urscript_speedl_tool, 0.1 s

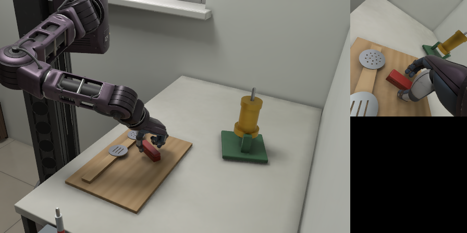R -40 531 762, -5 100 7, 82 0 58, 40, tips 13 14 104, 20 67 106, 5 66 105, -8 34 55, -18 33 50. Base. Camera 569, 3 49 87, 100 -6 0

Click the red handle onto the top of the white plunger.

speedl(in_tool([-0.008, -0.003, 0.012, 0.00, 0.00, 0.00]), a=5)
rq_move(146)
set_thumb([0.000, 0.067, -0.020])
set_index([0.000, -0.015, -0.010])
set_middle([0.000, -0.021, -0.012])
set_ring([0.000, 0.000, -0.021])
set_little([0.003, -0.010, -0.010])
set_base([0.000, 0.000, 0.00])
